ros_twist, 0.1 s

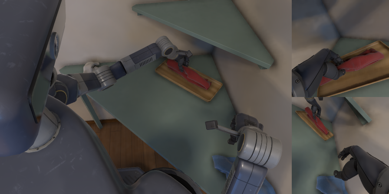R 434 -245 193, 8 2 -100, 97 22 9, 45, tips 15 17 124, 23 77 125, 6 77 125, -10 40 66, -21 39 59. L 700 121 74, 3 -20 -98, -99 -10 -1, 10, tips 15 -31 125, 24 -56 126, 7 -55 126, -10 -43 56, -22 -42 51. Base. Camera 59 -212 776, 42 42 -81, 66 -75 -5

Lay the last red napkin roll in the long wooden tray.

right_twist: {linear: {x: 0.000, y: 0.000, z: 0.000}, angular: {x: 0.00, y: 0.00, z: 0.00}}
right_gripper: {position: 0.045}
right_thumb: {thumb_x: 0.000, thumb_y: 0.000, thumb_z: 0.000}
right_index: {index_x: 0.000, index_y: 0.000, index_z: 0.000}
right_middle: {middle_x: 0.000, middle_y: 0.000, middle_z: 0.000}
right_ring: {ring_x: 0.000, ring_y: 0.000, ring_z: 0.000}
right_little: {little_x: 0.000, little_y: 0.000, little_z: 0.000}
left_twist: {linear: {x: -0.027, y: 0.000, z: -0.025}, angular: {x: 0.02, y: 0.19, z: 0.00}}
left_gripper: {position: 0.000}
left_thumb: {thumb_x: 0.000, thumb_y: 0.000, thumb_z: 0.000}
left_index: {index_x: 0.000, index_y: 0.000, index_z: 0.000}
left_middle: {middle_x: 0.000, middle_y: 0.000, middle_z: 0.000}
left_ring: {ring_x: 0.000, ring_y: 0.000, ring_z: 0.000}
left_little: {little_x: 0.000, little_y: 0.000, little_z: 0.000}
cmd_vel: {linear: {x: 0.000, y: 0.000}, angular: {z: 0.00}}
